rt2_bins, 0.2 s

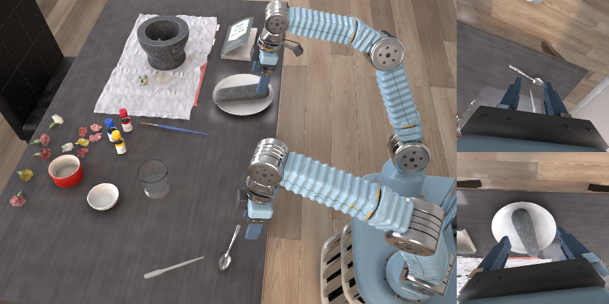R 547 -298 107, 20 3 -98, -21 98 -1, 94. L 517 240 132, 15 5 -99, -17 98 3, 46. Camera 465 786 1046, 11 -63 -77, -99 -13 -3

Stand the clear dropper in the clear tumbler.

0 87 136 135 128 123 114 0 167 144 116 131 109 146 131
